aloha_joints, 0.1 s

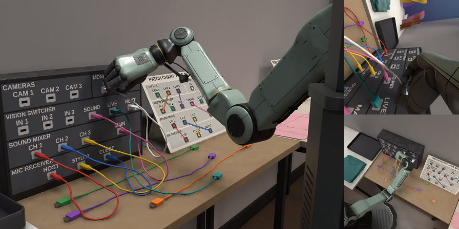R joints -43 36 94 55 -92 -100, 428 585 1028, 26 69 -67, -88 46 13, 0, tips 23 45 128, 26 64 129, 8 52 89, -13 49 79. Torso joints 580. Base. Camera -597 243 1205, 96 15 -22, 16 -99 0
[-0.756, 0.631, 1.644, 0.968, -1.610, -1.739, 0.00, 0.023, 0.045, 0.128, 0.026, 0.064, 0.129, 0.008, 0.052, 0.089, -0.013, 0.049, 0.079, 0.580, 0.000, 0.000, 0.000]

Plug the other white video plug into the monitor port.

[-0.759, 0.640, 1.625, 0.966, -1.603, -1.745, 0.00, 0.025, 0.062, 0.119, 0.029, 0.049, 0.121, 0.008, 0.052, 0.085, -0.013, 0.048, 0.075, 0.580, 0.000, 0.000, 0.000]
